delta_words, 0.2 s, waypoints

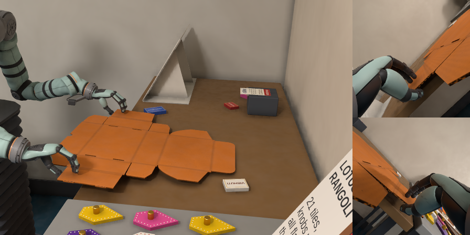R -265 512 868, 58 81 -3, 81 -58 -4, 21, tips 13 24 105, 18 52 105, 4 64 105. L -198 526 1324, 57 81 -14, -79 59 18, 24, tips 13 -19 104, 18 -56 105, 4 -56 105. Base. Camera 556, 1 38 92, 100 -2 0

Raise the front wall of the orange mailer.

R right 4 up 31 tipaway 0 close 21t502518494i500488496m500495499 L up 31 tipaway 0 close 14t500493500i500507500m500508500 B499500500
